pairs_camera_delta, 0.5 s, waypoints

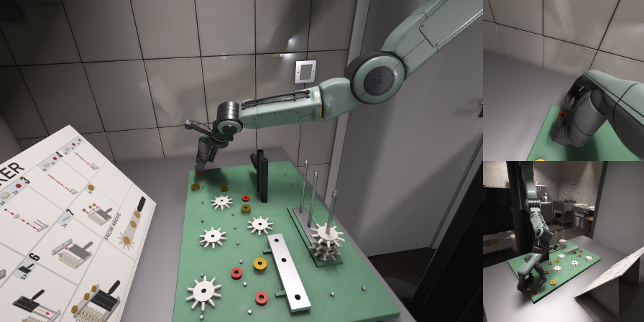R -153 19 793, -38 85 37, -14 -45 88, 21, tips 22 28 129, 22 84 131, 8 52 89, -13 48 80. Base. Camera 422, -4 -89 -46

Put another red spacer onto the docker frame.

position x=-2 y=+10 z=+8 rotation rx=+0.1 ry=+0.6 rz=+0.5 grip=+1 thumb thumb_x=+0 thumb_y=+0 thumb_z=+0 index index_x=+0 index_y=+0 index_z=+0 middle middle_x=+0 middle_y=+0 middle_z=-1 ring ring_x=+0 ring_y=+0 ring_z=+0 | base forward=+0 left=+0 turn_left=+0.0
